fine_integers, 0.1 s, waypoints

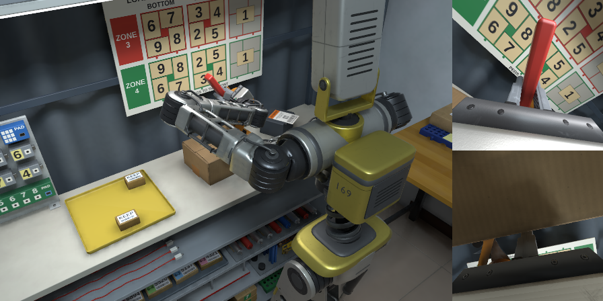R 491 76 121, 95 4 -31, -4 100 0, 0. L 540 46 299, 100 3 0, 2 -84 54, 22. Base. Camera -459 653 890, 69 -43 -59, -55 -84 -3
49104,7569,12110,-374,18878,251,0,54020,4559,29902,18980,5846,19200,2179,0,0,0

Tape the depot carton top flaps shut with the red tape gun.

46564,7463,11154,-279,18831,235,0,53943,9345,28354,18660,6355,18862,0,-4,-3,-1
